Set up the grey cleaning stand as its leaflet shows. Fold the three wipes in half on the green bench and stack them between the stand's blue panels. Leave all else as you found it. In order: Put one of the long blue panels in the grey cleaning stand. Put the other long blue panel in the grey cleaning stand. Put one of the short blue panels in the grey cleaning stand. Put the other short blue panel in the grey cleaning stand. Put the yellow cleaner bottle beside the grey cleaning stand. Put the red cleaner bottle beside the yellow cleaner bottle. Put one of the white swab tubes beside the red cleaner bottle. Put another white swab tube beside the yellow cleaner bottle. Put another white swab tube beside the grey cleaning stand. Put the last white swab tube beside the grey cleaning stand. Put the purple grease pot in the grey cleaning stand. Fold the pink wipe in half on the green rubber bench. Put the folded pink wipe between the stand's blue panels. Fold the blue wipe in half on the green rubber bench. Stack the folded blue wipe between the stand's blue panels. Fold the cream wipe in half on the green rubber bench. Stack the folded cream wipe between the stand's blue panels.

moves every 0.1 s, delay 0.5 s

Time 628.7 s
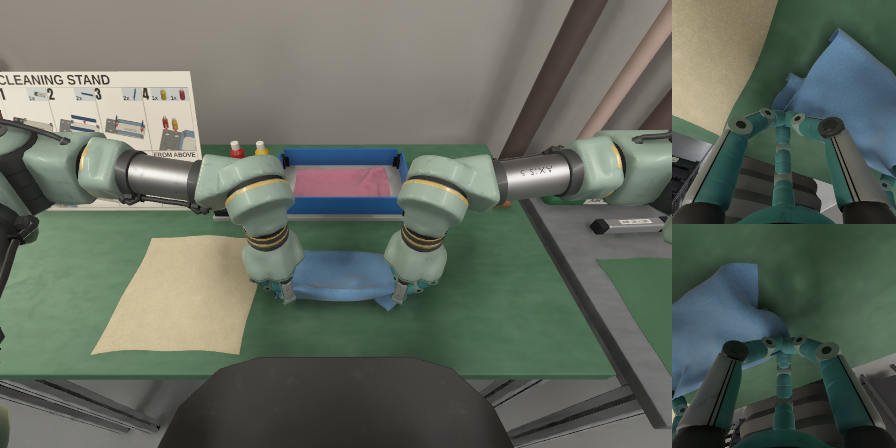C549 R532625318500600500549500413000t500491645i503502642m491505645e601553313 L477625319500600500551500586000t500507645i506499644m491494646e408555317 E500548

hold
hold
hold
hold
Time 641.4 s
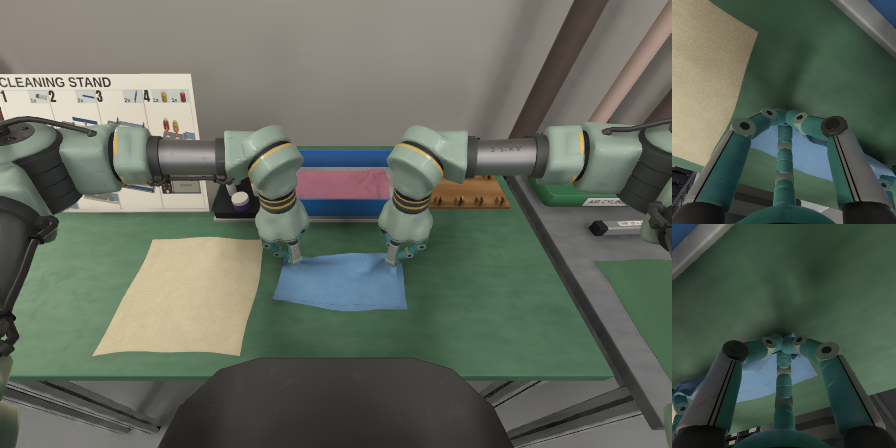C549 R532628342500600500549500413000t500491645i503502642m491505645e595554315 L478628342500600500551500586002t500510645i507499647m491496647e413556319 E500548

R500499501t500510494i492495494m514492491 L500499501t500491494i482507488m518509488
R500499503t500497498i504502500m502499497 L500499503t500502498i497499495m505501495
R499498504t500484501i518510504m488507501 L500498504t500515501i513489500m489492499
R500498504t500479502i523513505m483510502 L500498504t500520502i520485501m484489500
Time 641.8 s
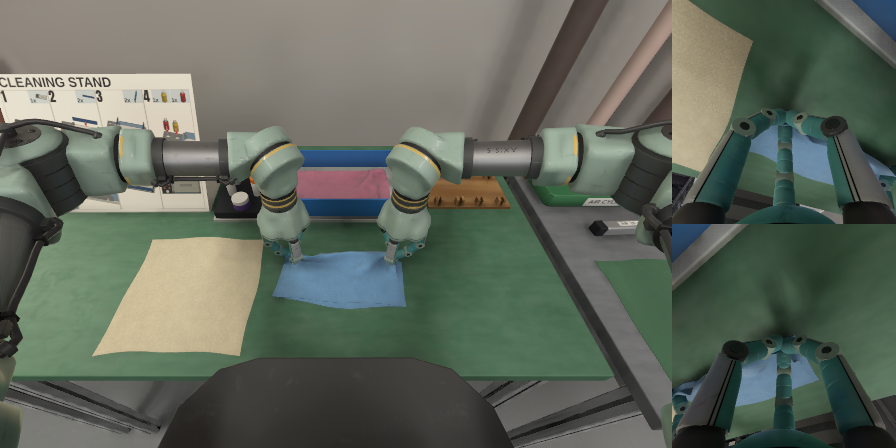C549 R532629343500600500549500413000t500491645i503502642m491505645e595554316 L478629344500600500551500586002t500510645i507499647m491496647e413557319 E500548

R500497503i519512504m483510503 L500498504t500518502i521485502m482488501
R500498503i510506501m490506501 L500498503t500508501i512493501m490494501
R500498504t500498500m496502500 L500498503t500502500i504497500
R500498504 L500498503
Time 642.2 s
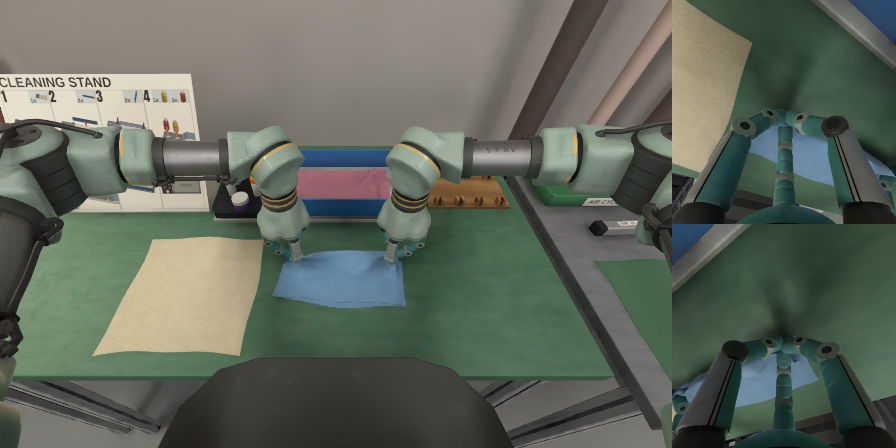C549 R532629344500600500549500413001t500489644i504502642m491505644e595554316 L478629345500600500551500586003t500511644i507500645m490496646e414557319 E500548

R500498504 L500498504
R500498504 L500498504
R500498504 L500498504
R500498504 L500498504
